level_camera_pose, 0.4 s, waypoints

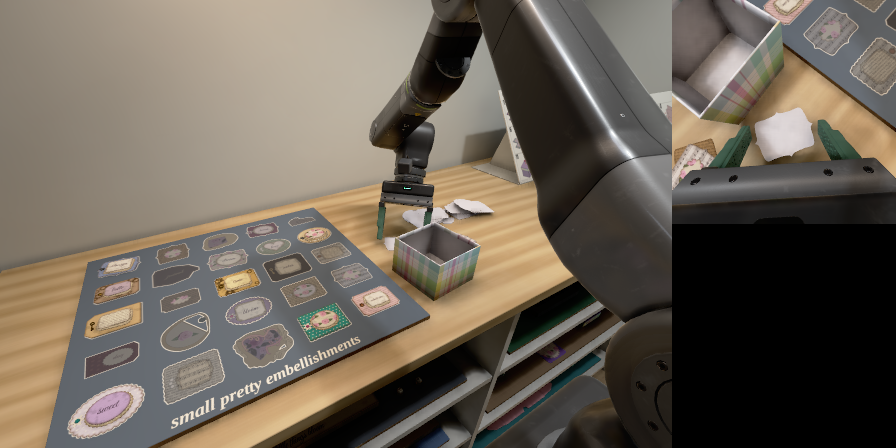R 142 383 616, -14 87 -48, -96 0 27, 86. Base. Camera 403, -1 49 87, 100 1 0
R536596404486587452404500527086 B500500500

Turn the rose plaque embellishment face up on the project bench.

R535597404486587452404500527083
